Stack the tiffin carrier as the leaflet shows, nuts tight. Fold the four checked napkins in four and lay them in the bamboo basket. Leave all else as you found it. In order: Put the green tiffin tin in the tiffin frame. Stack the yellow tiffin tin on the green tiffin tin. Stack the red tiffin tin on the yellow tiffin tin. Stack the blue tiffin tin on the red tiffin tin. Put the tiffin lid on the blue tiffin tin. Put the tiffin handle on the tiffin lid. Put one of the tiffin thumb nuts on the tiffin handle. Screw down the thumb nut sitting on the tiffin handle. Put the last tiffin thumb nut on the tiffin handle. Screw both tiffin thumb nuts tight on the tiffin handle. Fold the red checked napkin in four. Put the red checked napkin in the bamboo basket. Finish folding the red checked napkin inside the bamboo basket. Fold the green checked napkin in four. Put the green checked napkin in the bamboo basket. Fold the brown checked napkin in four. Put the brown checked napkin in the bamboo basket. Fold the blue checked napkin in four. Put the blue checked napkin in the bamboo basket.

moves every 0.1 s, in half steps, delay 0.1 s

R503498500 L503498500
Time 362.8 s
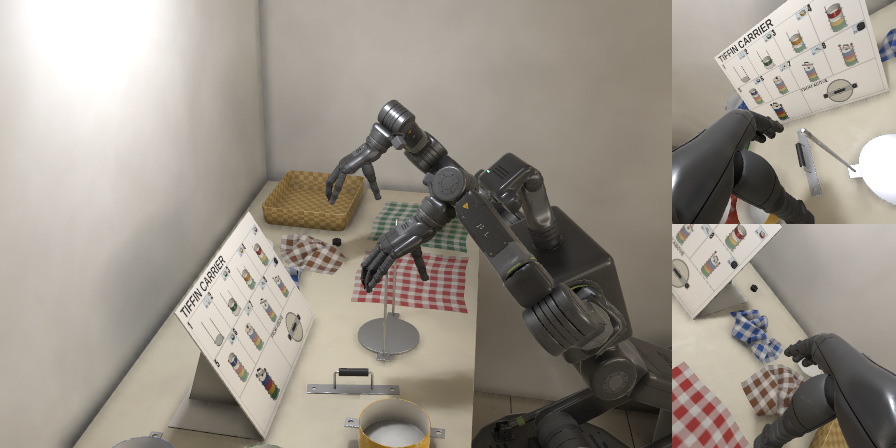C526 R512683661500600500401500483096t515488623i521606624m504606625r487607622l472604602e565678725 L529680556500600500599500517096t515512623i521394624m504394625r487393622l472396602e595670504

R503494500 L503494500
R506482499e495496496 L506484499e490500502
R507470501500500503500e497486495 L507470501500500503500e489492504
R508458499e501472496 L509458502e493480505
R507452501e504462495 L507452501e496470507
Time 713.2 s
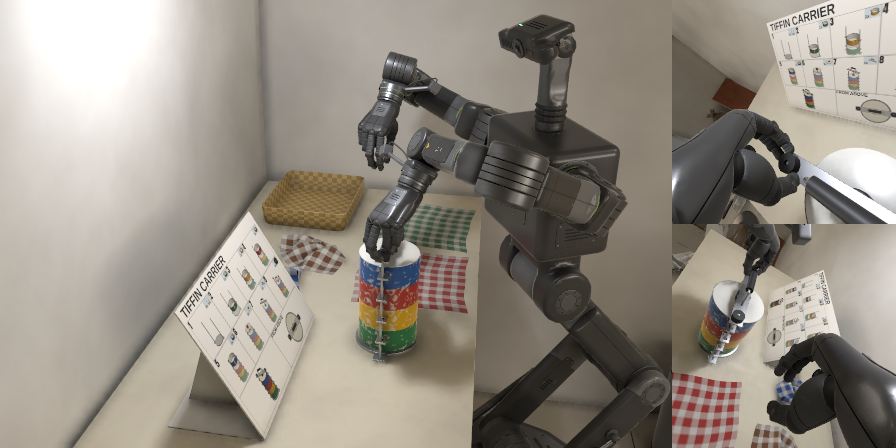C526 R527653646500600499447499415030t515524624i524570626m507570626r490540566l478539560e554633738 L524671567500600500574500567022t515470624i524434626m507432625r490460566l479461560e569608511

Lt500496500
Lt500498499i499503499m500502499
Lt501495498i499506499m499504499r500499498l500500498
Lr500500497
Ll500500497
L501498498500512500500t501493498r500500497
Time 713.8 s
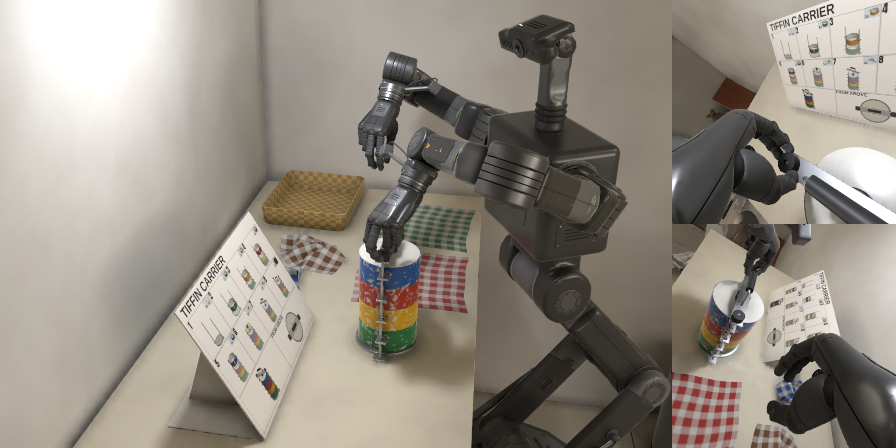C526 R527653646500600499447499415030t515524624i524570626m507570626r490540566l478539560e554633738 L524671567500600500574500567019t515468624i524434625m506433625r490460564l479461558e569608511

L501498498500526500500t501491498i499505499m500503499r500500497l501499498
L503498497500544500500r500500497l501499498
L503498497500556500500r500500497l501499498
L501498498500562500500i500506499m500504499l500500498
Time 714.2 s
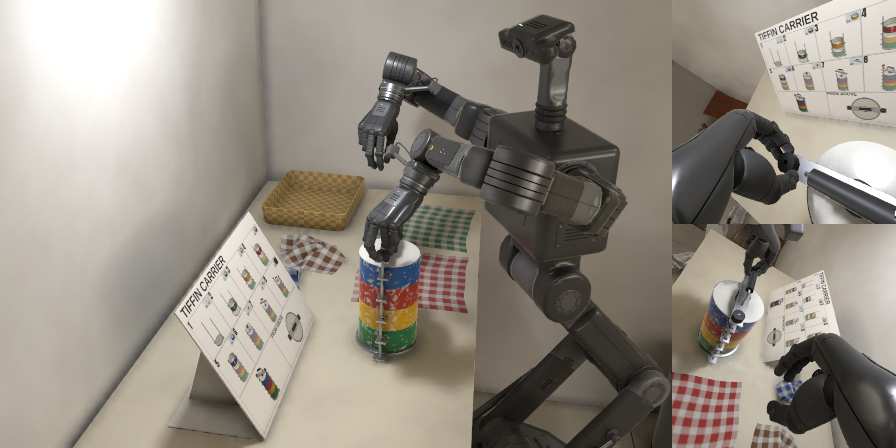C526 R528653646500600499447499415030t515524624i524570626m507570626r490540566l478539560e554633738 L524671567500600499586500551018t516467624i524434625m506433625r490460561l479460555e573610505

L501498498502564501500t499491497r500499497l500500498e546526450
L501498498502564501500l500500498
L501498498500566500500t500490497m500505499r500499498l500499498
L500498500500566500500i499506498r499499498
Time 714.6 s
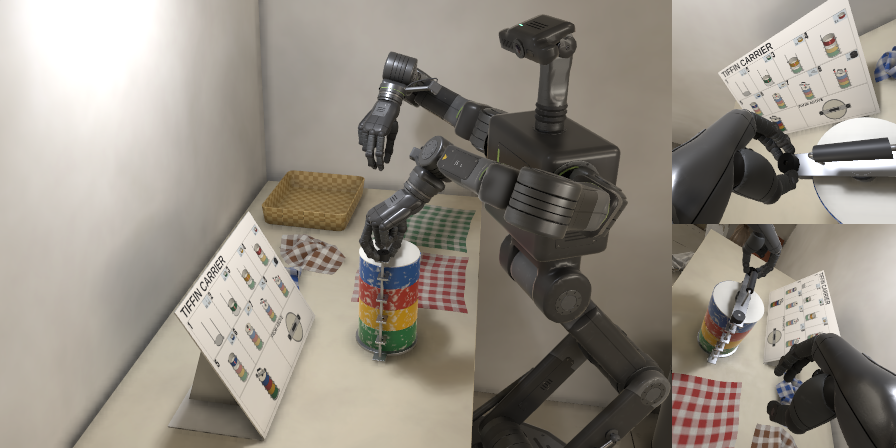C526 R528653646500600499447499415030t515524624i524570626m507570626r490540566l478539560e554633738 L524671567500600500600500510018t515467624i524435626m506433625r490459558l479460553e582616496

L500498500500566500500
L502498501500564500500t500491498i499505499m501504499r500499499l500499499e534526471
L502498501500564500500
L502498501500566500500
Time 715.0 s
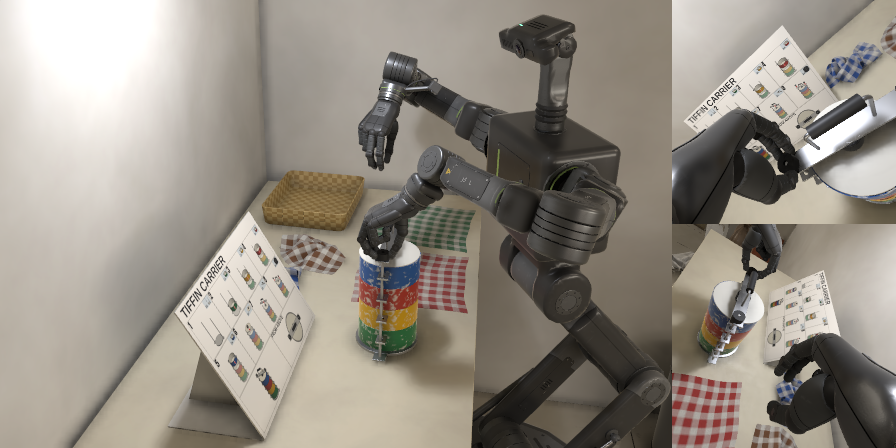C526 R528653646500600499447499415030t515524624i524570626m507570626r490540566l478539560e554634738 L524671567500600499594500466018t514468624i524436625m506434625r490458556l478458551e588621490

L502498501501566498500
L502498501500566500500
L500500500500564500500e495520496
L502500501502554501500t502489497r499499499
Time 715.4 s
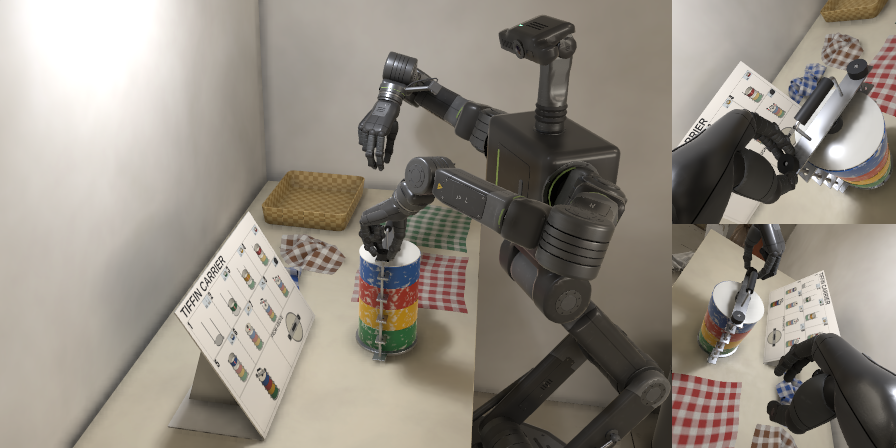C526 R528653646500600499447499415030t515524624i524570626m507570626r490540566l478539560e554633738 L524671567500600500571500429018t514468624i524436626m507434625r490458556l478458551e589627489

L502498501502540501500
L503498503500522500500t503487496m500505498
Lt503485495i499505498
hold
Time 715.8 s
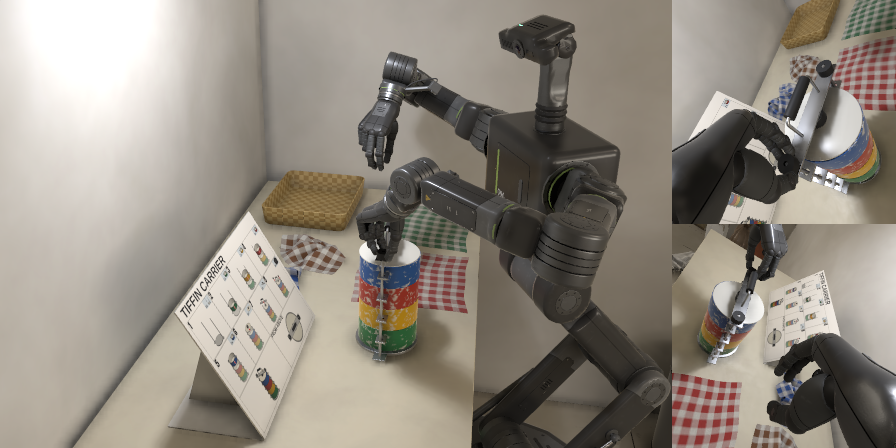C526 R527653646500600499447499415030t515524624i524570626m507570626r490540566l478539560e554633738 L524671567500600501552501415018t514468624i524436626m507434625r490457556l478458551e588628489

Li499506498
Lt502487496
Lt501493498i499503499m500503499
Lt500501500i499500500m500501500
Li500499500m500499500
Lt500501500i500498500m500498500
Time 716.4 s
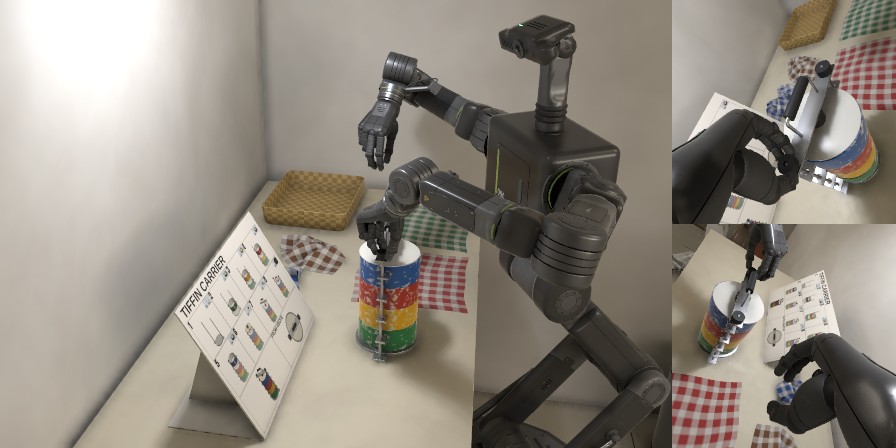C526 R527653646500600499447499415030t515524624i524570626m507570626r490540566l478539560e554633738 L524671567500600501552500415021t514470624i523436625m507434625r490457556l478458551e588628489

Lt501500500i501497500m500497500
Lt501501500i500496500m500496500
Lt501503500
Li500498500m500499500
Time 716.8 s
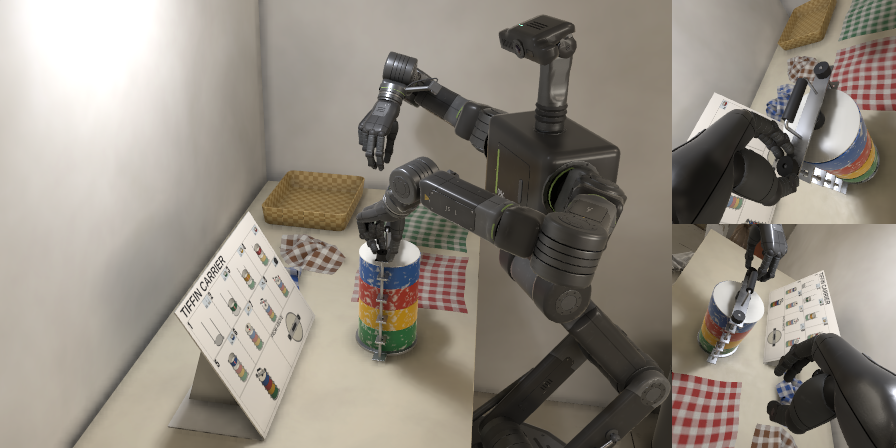C526 R528653646500600499447499415030t515524624i524570626m507570626r490540566l478539560e554633738 L524671567500600500552500415027t514473624i524432625m507430625r490457556l478458551e588628489

Lm500501500r500500501
Lt500502500r500501502l500500503
L501500498500492500500r500502506l501502505
L501500498500476500500r500501504l501503506
L501498498500454500500r500501506l500502503
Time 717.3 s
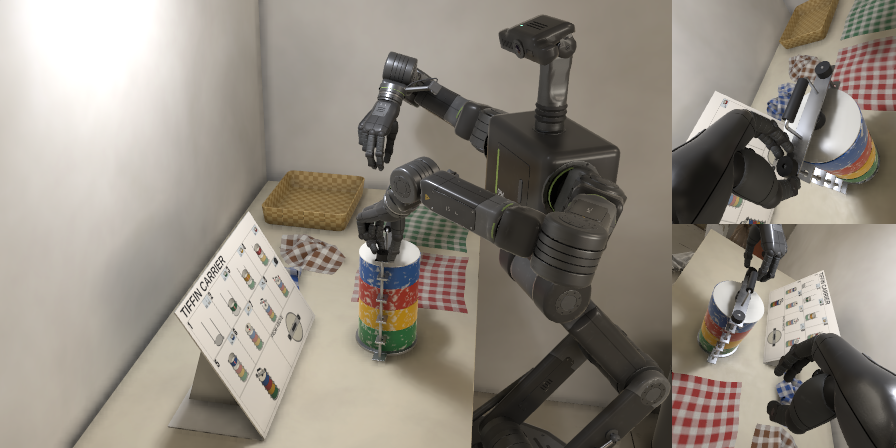C526 R527653646500600499447499415030t515524624i524570626m507570626r490540566l478539560e554633738 L524671567500600500558500418029t514475624i524431625m507431625r490459560l478460555e588628489

L501498498500432500500t501501500r500501505l500500502
L500498500500418500500l500500502e504462508
L500498500500414500500r500500502
L502498501500414500500r500500501
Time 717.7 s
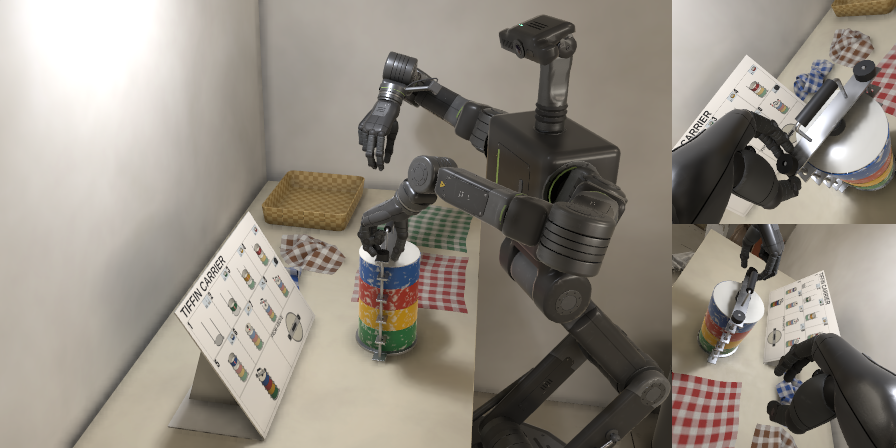C526 R528653646500600499447499415030t515524624i524570626m507570626r490540566l478539560e554633738 L524671567500600500590500456030t515476624i524431625m507431625r490460565l478460558e589622490

L500498500500412500500l501500501
L500498500500412500500e452454546
L500498500500412500500
L500498500500412500500
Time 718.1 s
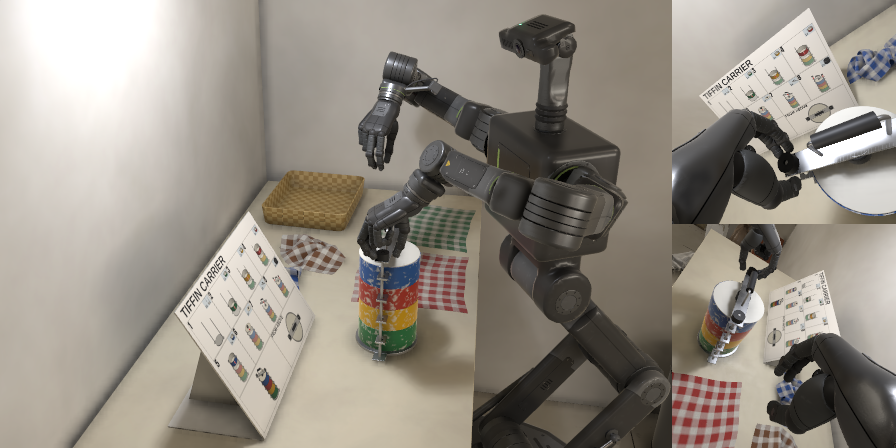C526 R528653646500600499447499415030t515524624i524570626m507570626r490540566l478539560e554633738 L524671567500600500599500513030t515476624i524431625m507431625r490460566l479460559e581614498

L500500500500412500500e440460570
L500498500500422500500
L500498500500438500500
L501498498500458500500
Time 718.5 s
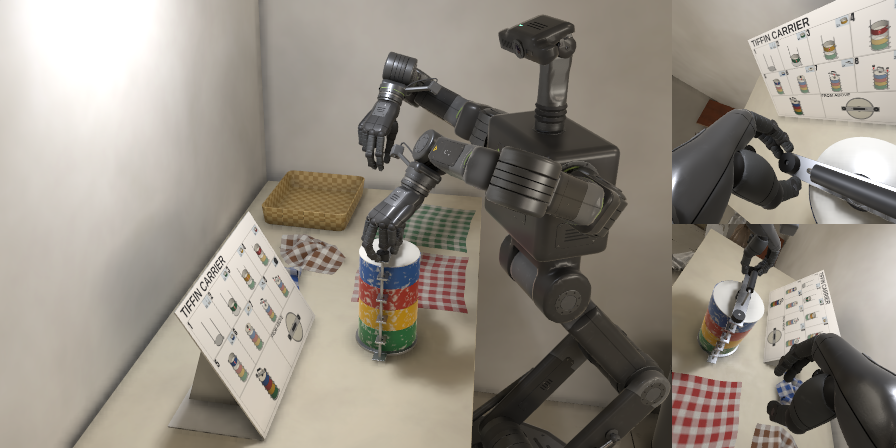C526 R527653646500600499447499415030t515524624i524570626m507570626r490540566l478539560e554633738 L524671567500600500580500561030t515476624i524431625m507431625r490460566l479460559e571607509

hold
hold
hold
L501500498500500500500
hold
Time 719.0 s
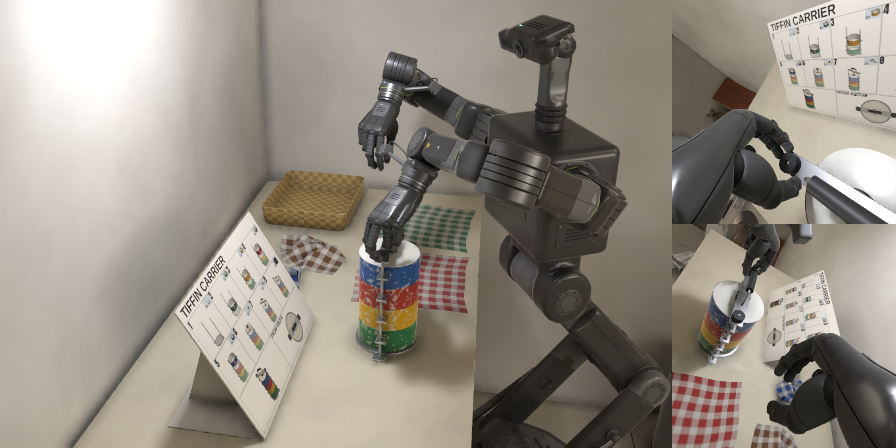C526 R528653646500600499447499415030t515524624i524570626m507570626r490540566l478539560e554633738 L524671567500600500574500567030t515476624i524431625m507431625r490460566l479460559e569607511

hold
Lt500497500i500502500m500503500
Lt500495500i500504500m500505500
Lt500495500i500504500m500505500
Lt500495500i499500500m500505500
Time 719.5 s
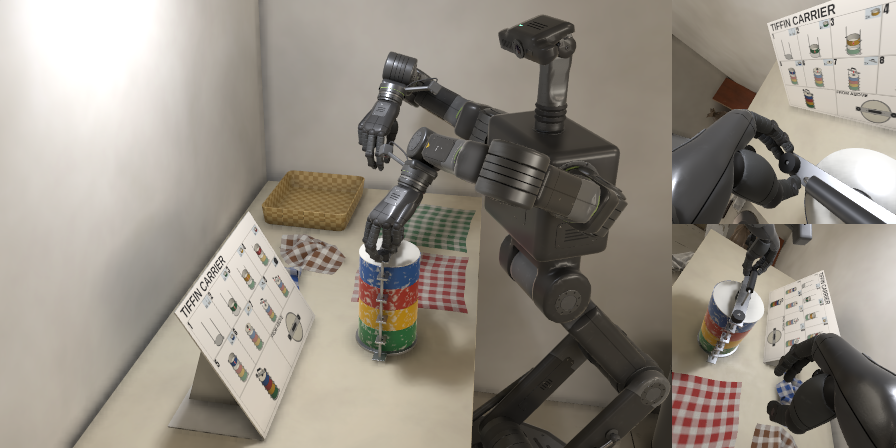C526 R527653646500600499447499415030t515524624i524570626m507570626r490540566l478539560e554633738 L524671567500600500574500567024t515472624i524433625m507434625r490460566l479460559e569607511

Lt500496500i500499500m499500500
Lt500496500m500499500
Lt500498499i500502500m500503499
Lt500494498i499505499m500507498r500500499l500500499
L501500498500502500500t500494498r500500497l500500497
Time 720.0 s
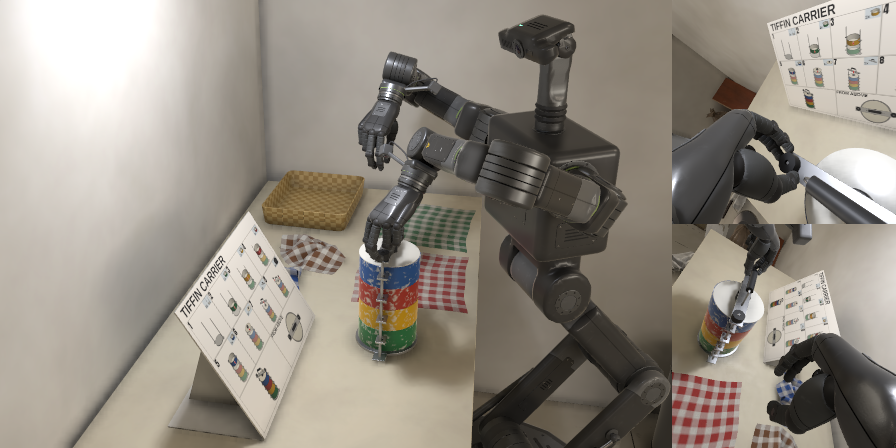C526 R528653646500600499447499415030t515524624i524570626m507570626r490540566l478539560e554633738 L524671567500600500574500567020t515469624i524433626m506435626r490460566l479460559e569607511

L503498500500512500500t500492498i499505499
L503498500500526500500m500506498r500500497
L503498500500542500500t501491498i500505499r500500497l501499498
L503498500500556500500t500492498l501499498e535516457
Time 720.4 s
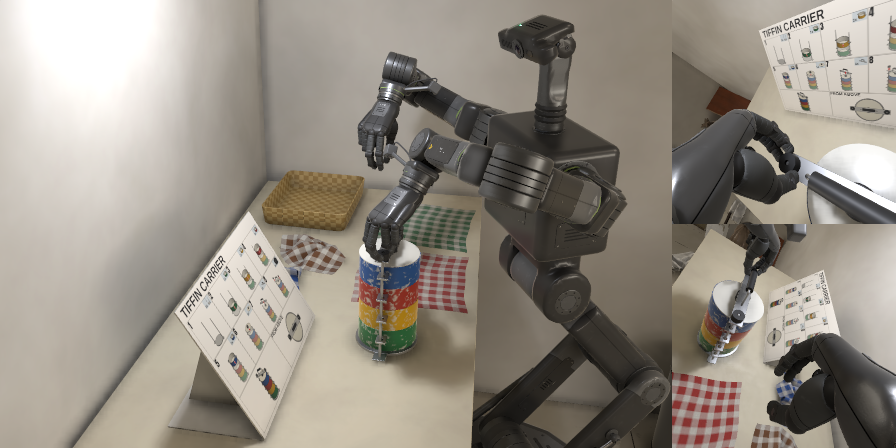C526 R527653646500600499447499415030t515524624i524570626m507570626r490540566l478539560e554633738 L524671567500600500583500555018t515468624i524434625m506436626r490460562l479460556e572608508

L503498500500564500500r500500497l501499498
L503498500500566500500t500490497i499506498m500507497r500499497l500500498
L503500500502564501500t500492497i499505498l500500498
L502498501502564501500t500490497r500499497l500500498e545530454
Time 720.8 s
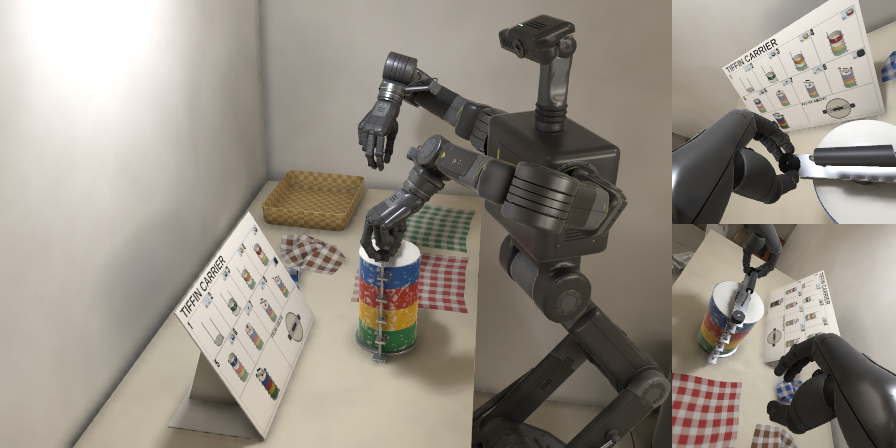C526 R527653646500600499447499415030t515524624i524570626m507570626r490540566l478539560e554633738 L524671567500600500600500510018t515468624i524434625m506436625r490459559l479459553e580614498

L502498501500566500500t501489496i499506498m500507497l500499498
L502498501500566500500t501488496i499506499r500499498
L503500500500564500500t500492498i499504500m500505499
L503500500500564500500r500499499
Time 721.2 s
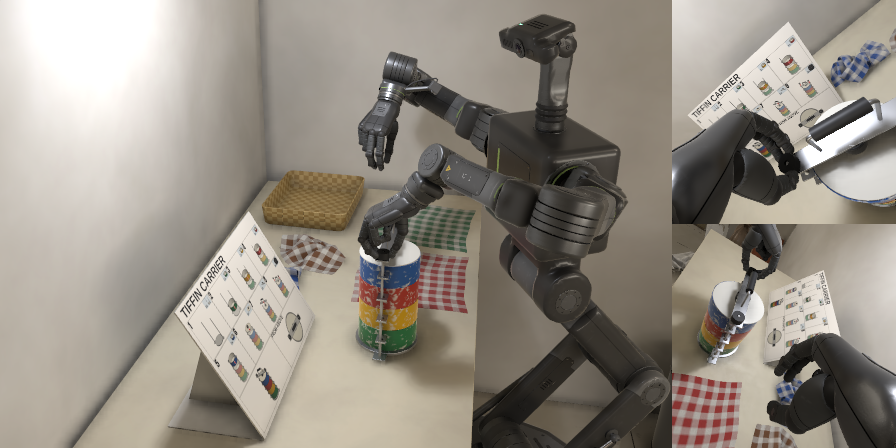C526 R528653646500600499447499415030t515524624i524570626m507570626r490540566l478539560e554633738 L524671567500600500596500472018t515468624i524434625m506436625r490459556l478458551e587620491

L502498501500566500500t501491498i499504499m500506498r499498499
L502500501501566498500t501489497i499505498m500507497
L502500501500566500500t502487496i499506498m500507497e502520494
L502500501500564500500i499505499
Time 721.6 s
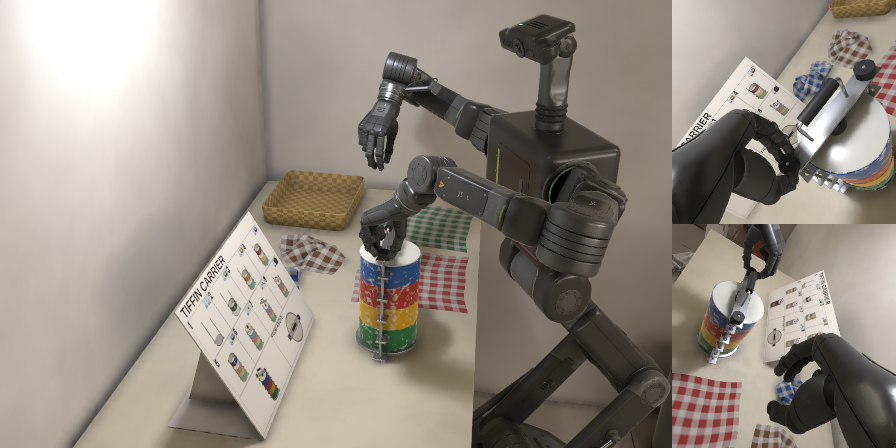C526 R527653646500600499447499415030t515524624i524570626m507570626r490540566l478539560e554633738 L524671567500600500575500434018t515469624i523435625m506437625r490457556l478458551e590625489

L502498501500554500500
L503498503500540500500
L502500501500522500500
L503500503500510500500
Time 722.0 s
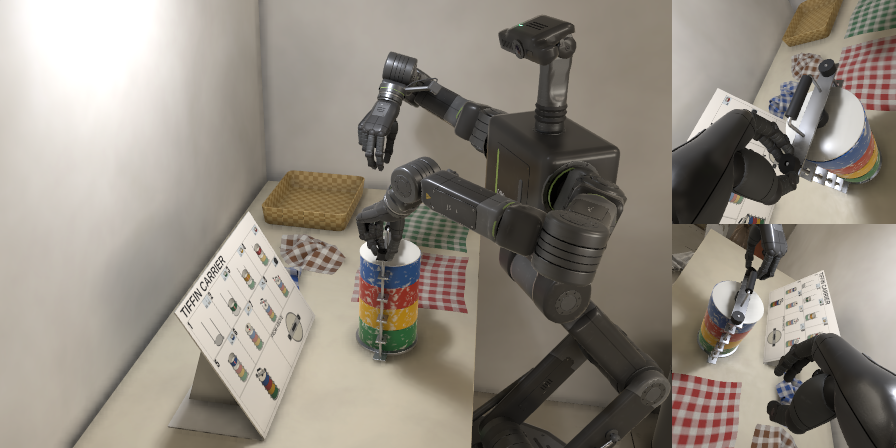C526 R527653646500600499447499415030t515524624i524570626m507570626r490540566l478539560e554633738 L524671567500600500553500415018t515469624i523435625m506437625r490457556l478458551e588628489

hold
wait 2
Lt500493498i500503499m500503499
Lt501500500i500501500m500501500
Lt500501500i500499500m500499500
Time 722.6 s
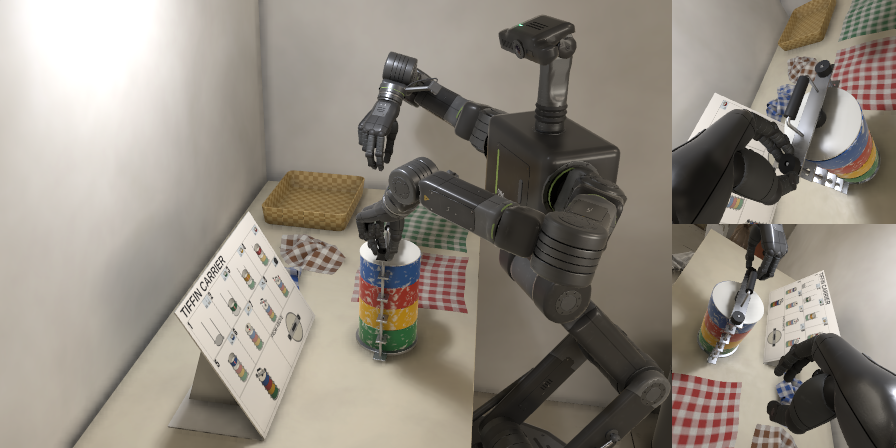C526 R527653646500600499447499415030t515524624i524570626m507570626r490540566l478539560e554633738 L524671567500600501552501415018t515469624i523435625m506437625r490457556l478458551e588628489

Lt500501500i500498500m500498500
Lt500501500i500497500m500497500
L503498500t501501500i500496500m500497500
Lt501502500m500497500
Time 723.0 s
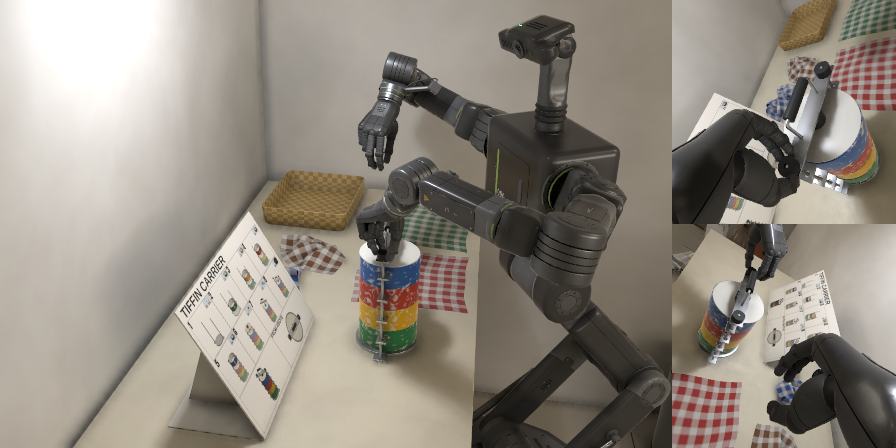C526 R527653646500600499447499415030t515524624i524570626m507570626r490540566l478539560e554633738 L524671567500600501552500415024t514473624i523433625m506434625r490457556l478458551e588628489

Li500499500
hold
Lt500501500m500499500r500501502l500500502
L501500498500490500500t500501500r500502506l500501504
L501500498500476500500m500499500r500502504l501502506
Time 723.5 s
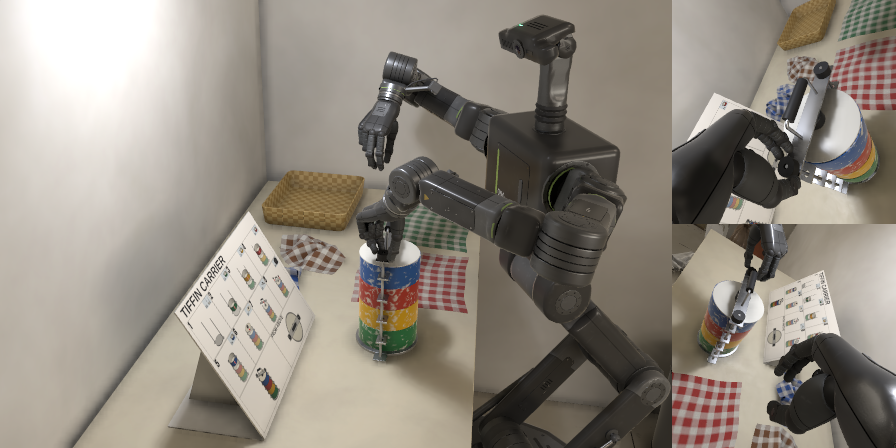C526 R528653646500600499447499415030t515524624i524570626m507570626r490540566l478539560e554633738 L524671567500600500552500415028t515474624i523431625m506432625r490458557l478458552e588628489

L503500500500454500500t500501500r501503504l501502505
L500498500500432500500r500501505l500500503e513464503
L502496501500418500500l500500502
L502496501499414502500l500500502
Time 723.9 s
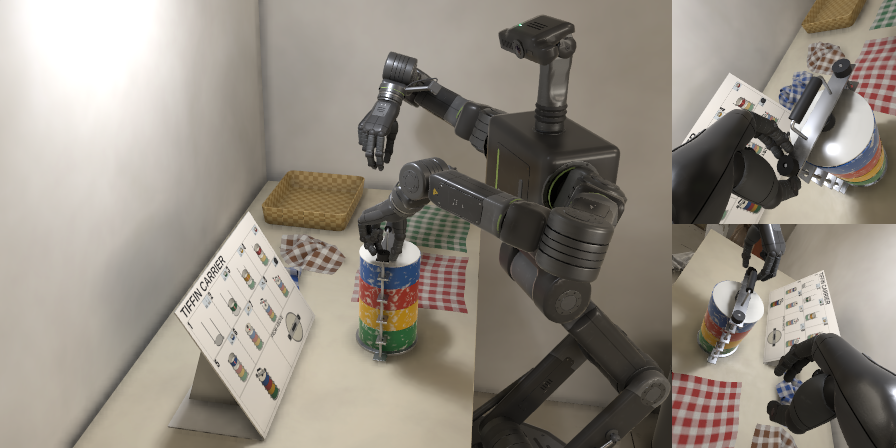C526 R528653646500600499447499415030t515524624i524570626m507570626r490540566l478539560e554633738 L524671567500600500578500437029t515475624i523431625m506431625r490460563l478460558e590622489

L502498501500412500500r500500502
L500498500500414500500r500500501
L498498499500412500500l501501501
L498498499500412500500e446452557
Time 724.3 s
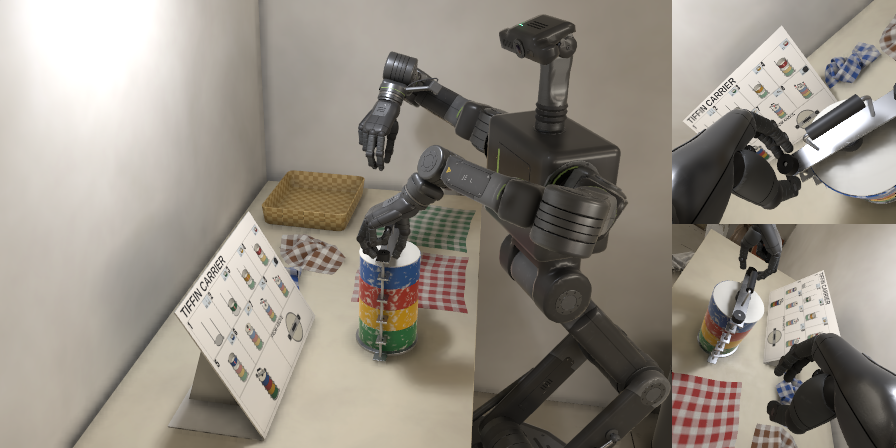C526 R528653646500600499447499415030t515524624i524570626m507570626r490540566l478539560e554633738 L525671567500600500600500490029t515475624i523431625m506431625r490460566l478460559e584615495

L500500500500412500500
L502498501500414500500
L502500501500422500500
L500498500500436500500e460474555
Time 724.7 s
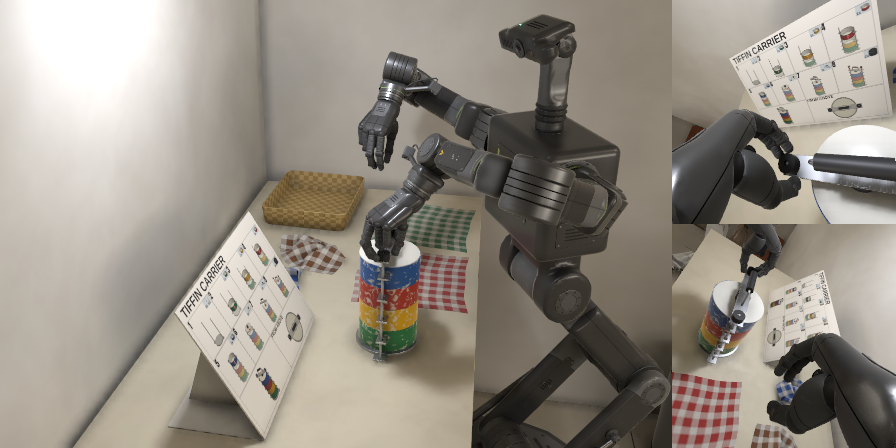C526 R528653646500600499447499415030t515524624i524570626m507570626r490540566l478539560e554633738 L524671567500600500588500547029t515475624i523431625m506431625r490460566l479461560e573608507

L501500498500458500500
L501498498500480500500
hold
hold
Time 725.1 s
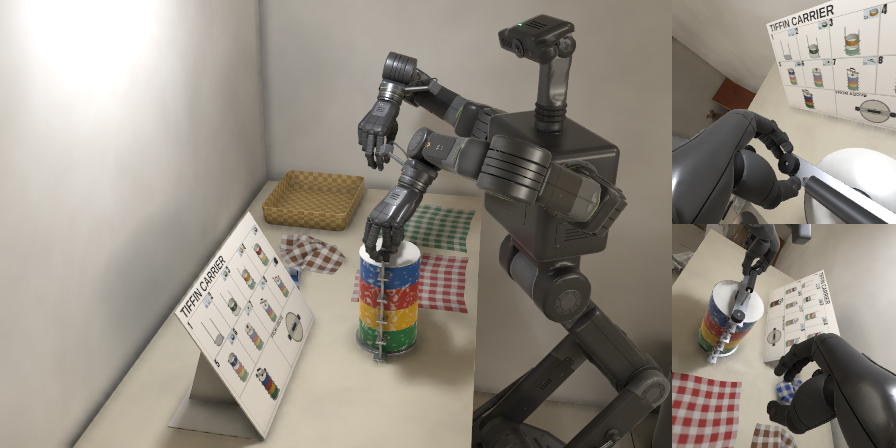C526 R527653646500600499447499415030t515524624i524570626m507570626r490540566l478539560e554633738 L524671567500600500573500568029t515475624i523431625m506431625r490460566l479461560e570605512

Lt500497500i500502500m500503500
Lt500495500i500505500m500505500
Lt500495500m500505500
Lt500495500i500505500m500505500
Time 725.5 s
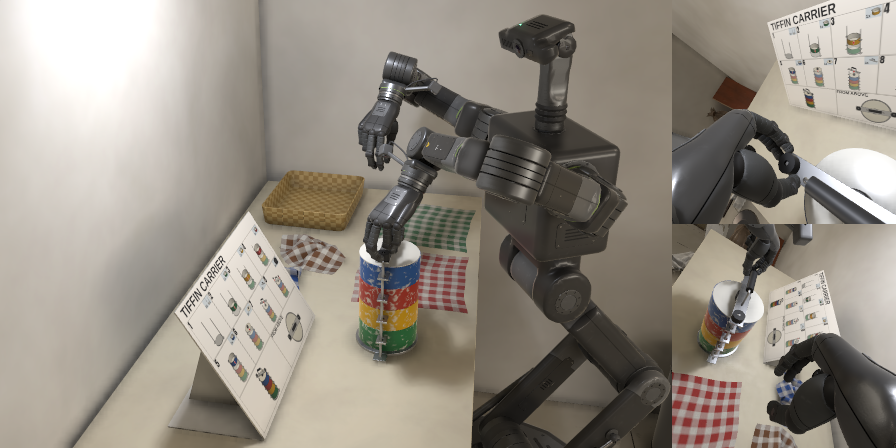C526 R527653646500600499447499415030t515524624i524570626m507570626r490540566l478539560e554633738 L524671567500600500574500568022t515471624i524434626m506434626r490460566l479461560e570605512

Lt500496500i500499500m500500499
Lt500500499i500501500m500501500
Lt501495499i500504499m500504499r500500499l500500499
Lt501490497i499508498m500507498r500500497l500500497
L501498498500502500500t501487496i499509497m500508496l501500497
L501498498500512500500m500508497r500500497
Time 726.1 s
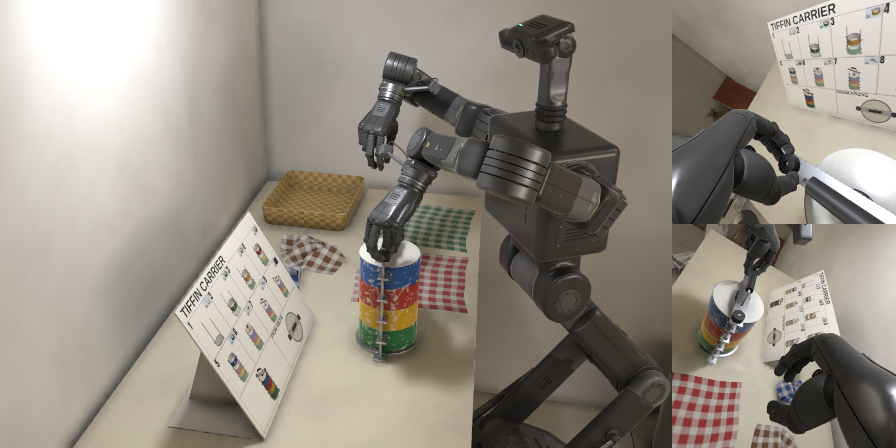C526 R527653646500600499447499415030t515524624i524570626m507570626r490540566l478539560e554633738 L524671567500600500574500568019t515469624i524435626m506436626r490460564l479461558e570605512

L503498500500526500500t501487496i499508498r500500497l501499497
L503498500500544500500
L503498500500556500500r500500497
L503498500502564501500r500499497l500500498
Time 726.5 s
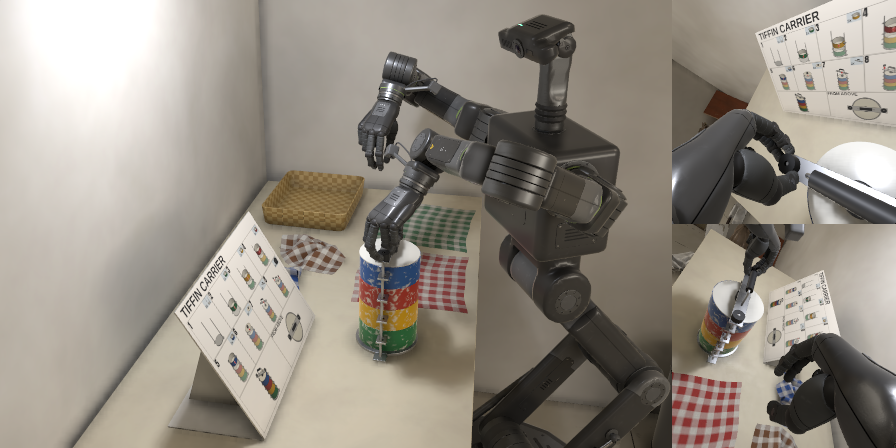C526 R527653646500600499447499415030t515524624i524570626m507570626r490540566l478539560e554633738 L524671567500600499589500546018t515469624i524436625m506436625r490460561l479460555e574608506

L503498500502566501500e547526448
L501498498500566500500r500499497l500500498
L503498500500564500500
L502498501500566500500
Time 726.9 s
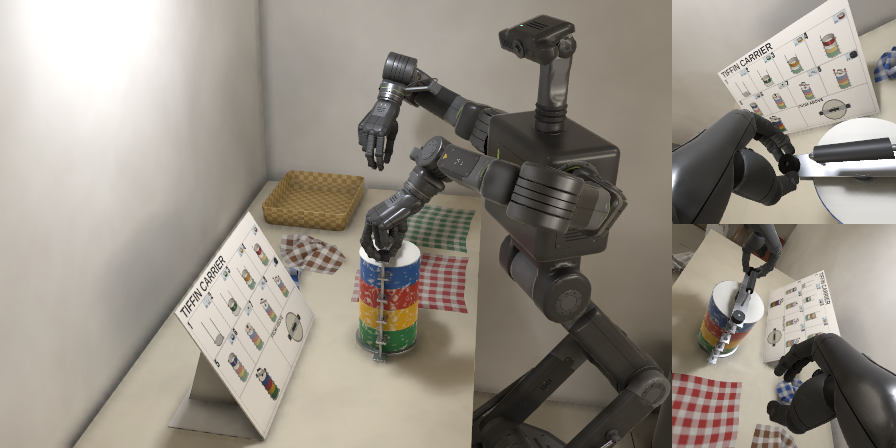C526 R528653646500600499447499415030t515524624i524570626m507570626r490540566l478539560e554633738 L524671567500600499600500510018t515469624i524436625m506436625r490459558l479460553e582614496

L502498501500566500500r500499499l500499499
L500498500500566500500
L503498500500564500500e527526476
L502500501502564501500r499499499l500499499
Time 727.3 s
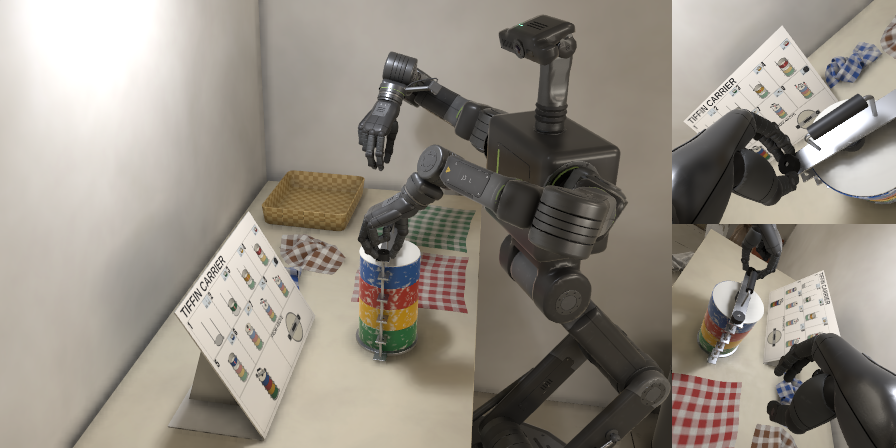C526 R528653646500600499447499415030t515524624i524570626m507570626r490540566l478539560e554633738 L524671567500600500594500466018t515469624i524436625m506436625r490459557l478459552e589620490

L502498501500566500500
L502498501500566500500
L502500501500564500500
L502500501500554500500e490518500
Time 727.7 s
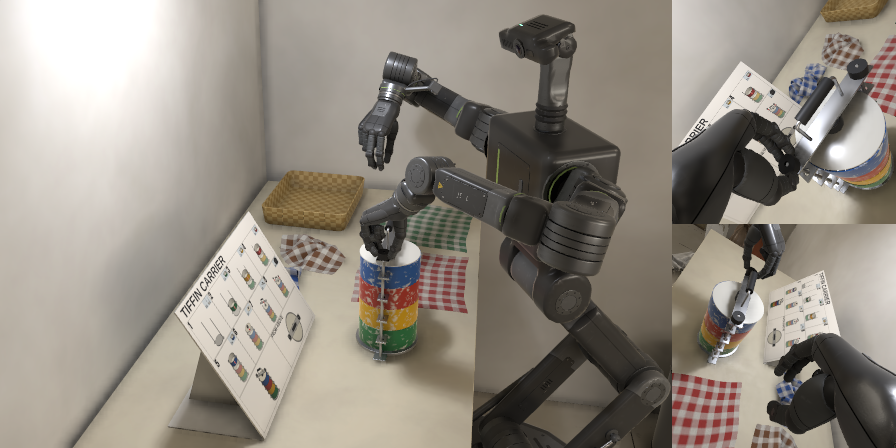C526 R528653646500600499447499415030t515524624i524570626m507570626r490540566l478539560e554633738 L524671567500600500571500430018t515469624i524436625m506437625r490458556l478458551e589625489

L502498501500540500500
L502498501500522500500
hold
L503498503500502500500
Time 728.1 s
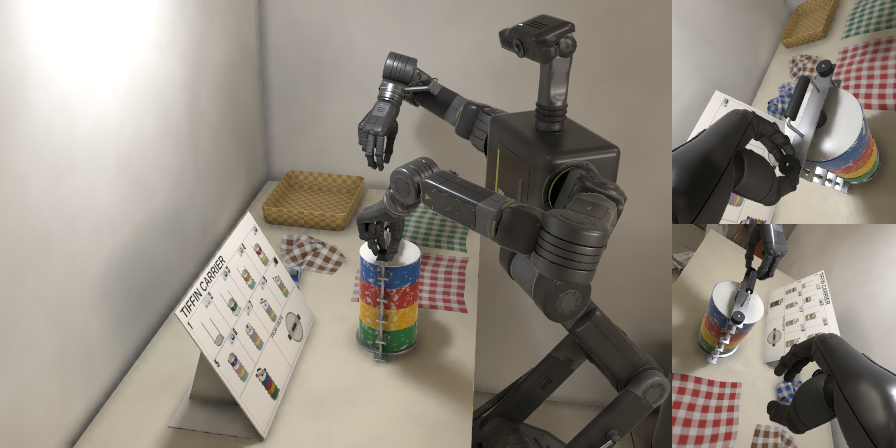C526 R527653646500600499447499415030t515524624i524570626m507570626r490540566l478539560e554633738 L524671567500600500553500415018t515470624i524436625m506437625r490458556l478458551e588627489

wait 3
Lt501493498i499504499m500503499
Lt500499500i500501500m500501500
Lt500501500i500499500m500499500
Lt500501500i500498500m500498500
Lt500501500i500497500m500497500
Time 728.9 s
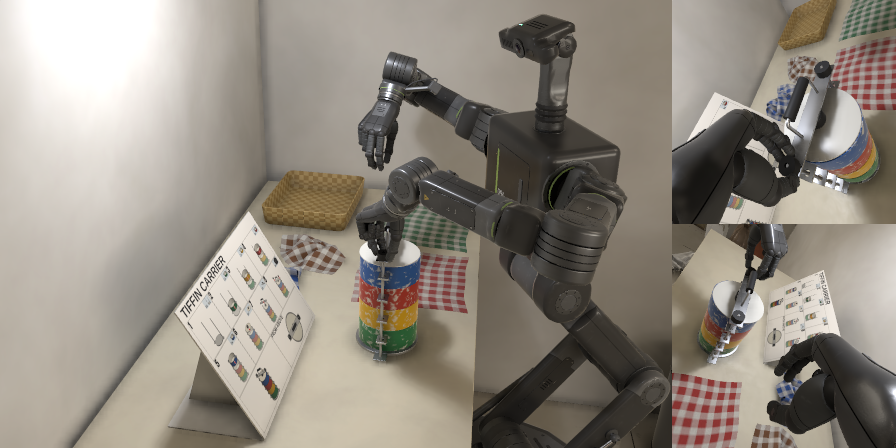C526 R527653646500600499447499415030t515524624i524570626m507570626r490540566l478539560e554633738 L524671567500600500552500415022t514473624i524436625m506436625r490458556l478458551e588627489

Lt501501500i500496500m500497500
Lt501503500i500496500m500496500
hold
hold
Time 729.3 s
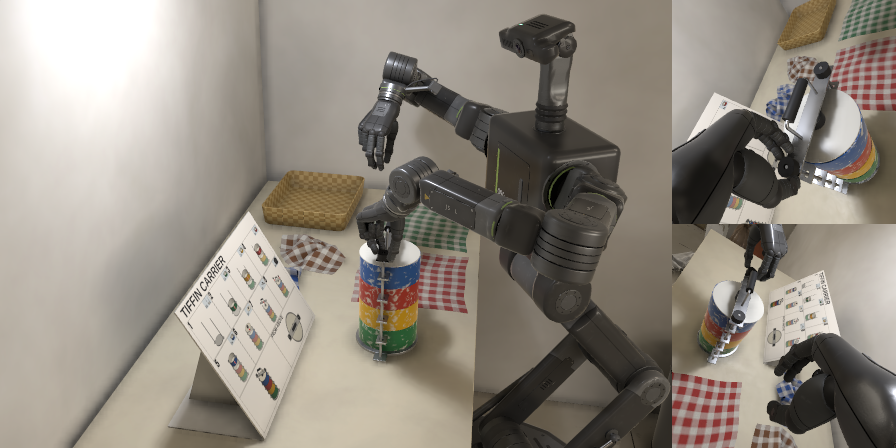C526 R528653646500600499447499415030t515524624i524570626m507570626r490540566l478539560e554633738 L524671567500600500552500415029t515475624i524431625m506431625r490458556l478458551e588627489

Lr500502503l500501501
L501500498500492500500r500501506l501502505
L501500498500476500500r500501505l501501504
L501498498500454500500l501502504
L501498498500432500500r500500502l501501504
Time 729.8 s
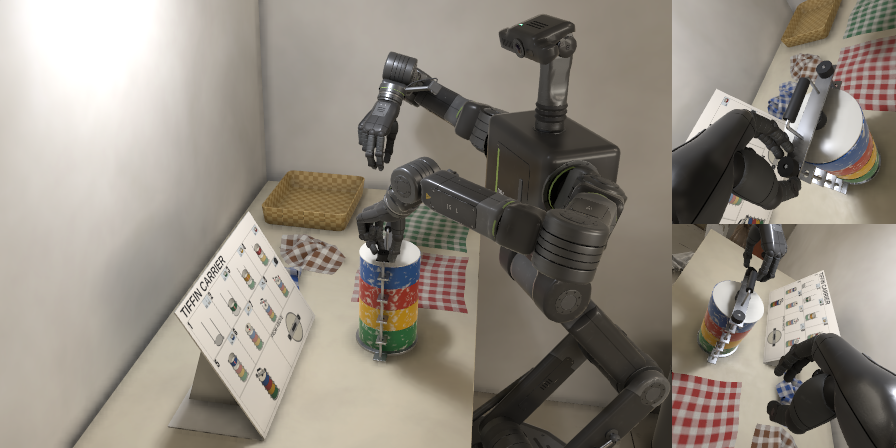C526 R527653646500600499447499415030t515524624i524570626m507570626r490540566l478539560e554633738 L524671567500600500561500420030t515476624i524431625m506431625r490459561l478460555e589626489

L501498498500420500500l500501504e507456511
L502498501500414500500r500500502
L500498500500412500500r500500502
L500498500500412500500r500500502
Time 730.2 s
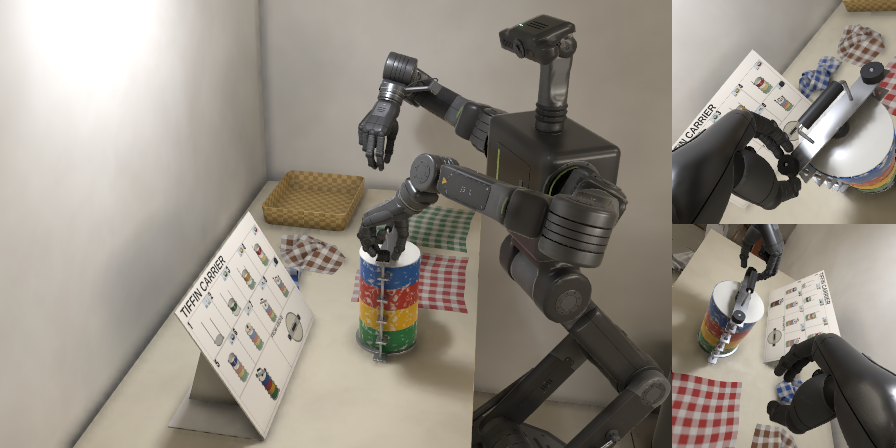C526 R528653646500600499447499415030t515524624i524570626m507570626r490540566l478539560e554633738 L525671567500600500593500462030t515476624i524431625m506431625r490459563l478461559e588618492

L500498500500412500500r500500502
L500498500500412500500
L500498500500412500500e441454566
L500498500500412500500
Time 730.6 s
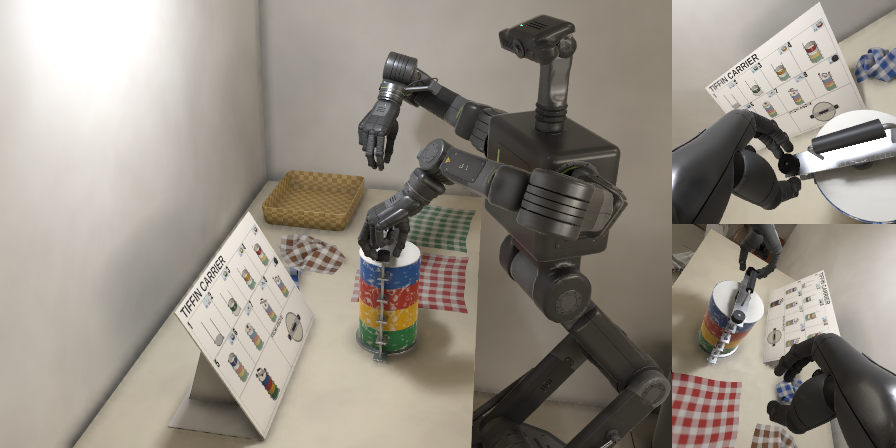C526 R528653646500600499447499415030t515524624i524570626m507570626r490540566l478539560e554633738 L524671567500600500598500520030t515476624i524431625m506431625r490460565l478461559e579610501

L500498500500422500500
L502500501500436500500
L501500498500460500500
L501500498500480500500
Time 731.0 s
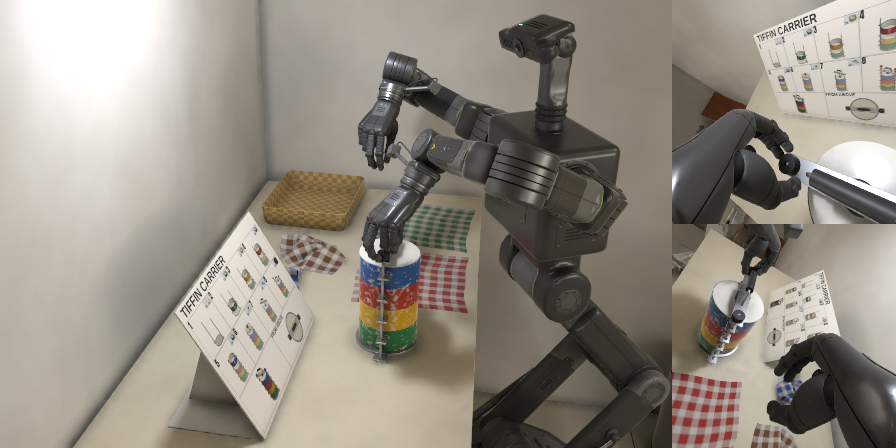C526 R527653646500600499447499415030t515524624i524570626m507570626r490540566l478539560e554633738 L524671567500600500577500564030t515476624i524431625m506431625r490460565l478461559e570605511

hold
hold
hold
Lt500497500i500503500m500503500
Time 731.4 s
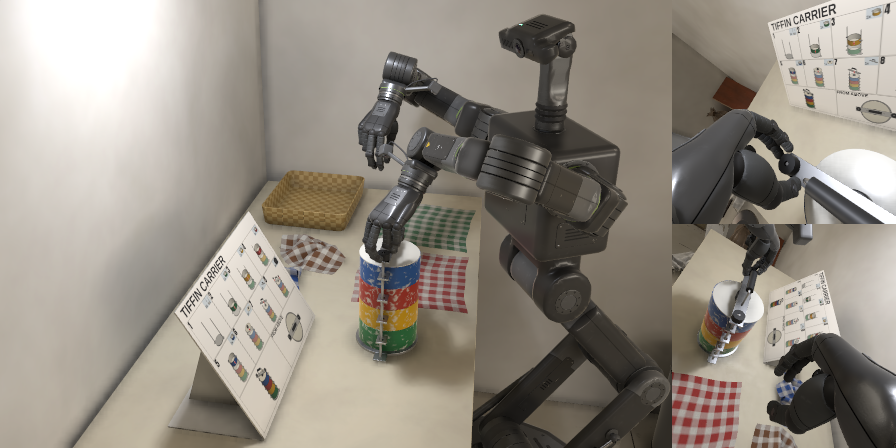C526 R528653646500600499447499415030t515524624i524570626m507570626r490540566l478539560e554633738 L524671567500600500574500568030t515476624i524431625m506431625r490460565l478461559e570605512

Lt500495500i500505500m500505500
Lt500495500i500505500m500505500
Lt500495500i500505500m500505500
Lt500496500i500503500m500500499
Lt500500499i500501500m500501500
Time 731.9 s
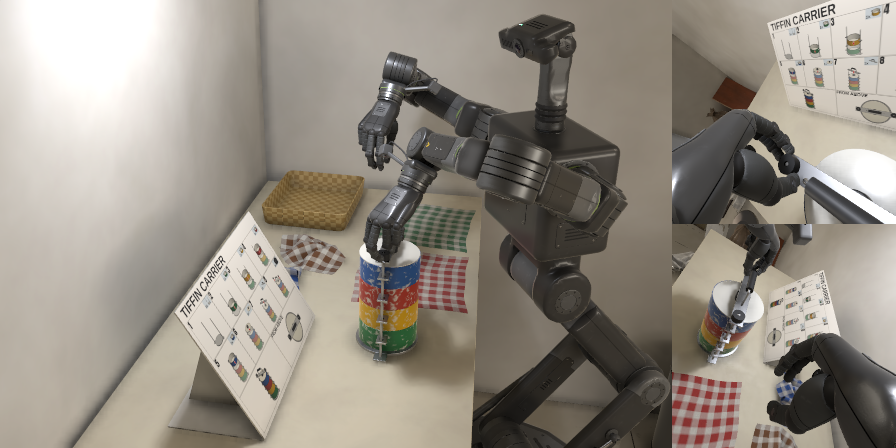C526 R527653646500600499447499415030t515524624i524570626m507570626r490540566l478539560e554633738 L524671567500600500574500568020t515471625i524436626m506435626r490460565l478461559e570605512

Lt500495499i499503499m500504499
Lt501490497i499506498m500507498r500500497l501499498
L504498498500502500500t501486496i499508497m499509496
L504498498500512500500m499508497l501499497
L503498500500526500500t501487496i499508498m499508497r500500497e518500481
L501498498500544500500l501500498
